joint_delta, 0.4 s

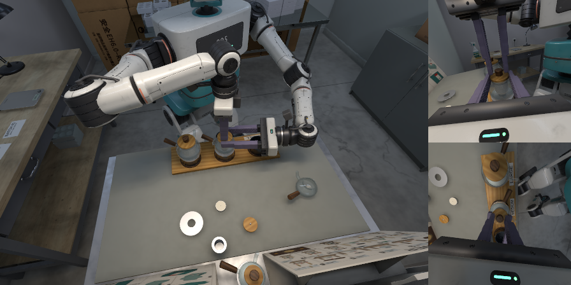R joints 107 45 -89 120 -73 95 -152, 362 -163 150, 0 0 -100, -74 67 0, 29. L joints 62 3 -69 57 -40 84 -90, 364 -161 123, -68 -72 -12, -73 68 0, 50. Torso joints 226. Base. Camera 692 -431 648, -51 34 -79, 61 79 -4

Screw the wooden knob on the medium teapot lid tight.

R500500500500500500504485 L500500500500500500500494 B500500500
